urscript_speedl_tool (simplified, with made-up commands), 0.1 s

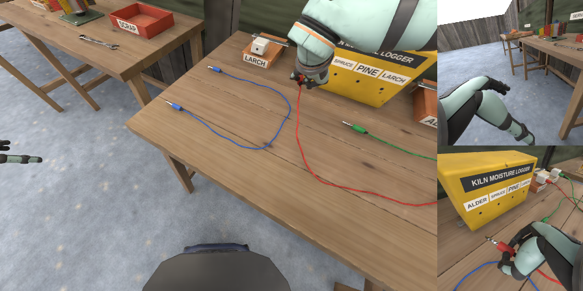R 230 281 380, -16 82 55, 94 29 -17, 4, tips 16 27 90, 15 48 92, 6 37 53. L -438 306 165, 19 81 55, 93 3 -37, 81, tips 13 10 103, 18 -89 104, 3 -89 105. Base. Camera 357, 1 85 52, 100 -1 0

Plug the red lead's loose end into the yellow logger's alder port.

right: speedl(in_tool([0.089, 0.094, 0.064, -0.13, 0.21, 0.61]), a=5)
right: rq_move(255)
right: set_thumb([0.000, 0.000, 0.000])
right: set_index([0.000, 0.000, 0.000])
right: set_middle([0.000, 0.000, 0.000])
left: speedl(in_tool([0.000, 0.000, 0.000, 0.00, 0.00, 0.00]), a=5)
left: rq_move(0)
left: set_thumb([0.000, 0.000, 0.000])
left: set_index([0.000, 0.000, 0.000])
left: set_middle([0.000, 0.000, 0.000])
set_base([0.000, 0.000, 0.00])
